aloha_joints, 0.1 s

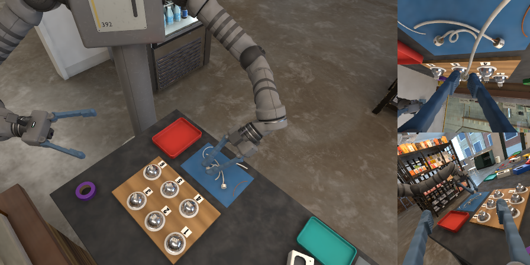R joints 20 54 -31 108 -57 51 -80, 497 -132 180, 24 97 -7, 94 -25 -25, 124. L joints 44 43 -37 76 125 -88 -42, 623 222 78, 17 -75 -64, 98 19 4, 16. Camera 1002 81 756, -61 16 -78, 21 98 4
[0.772, 0.743, -0.645, 1.331, 2.186, -1.537, -0.737, 0.13, 0.346, 0.951, -0.545, 1.882, -0.993, 0.897, -1.389, 1.00]

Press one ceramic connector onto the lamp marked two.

[0.800, 0.722, -0.678, 1.477, 1.950, -1.479, -0.767, 0.07, 0.346, 0.951, -0.544, 1.882, -0.993, 0.897, -1.389, 1.00]
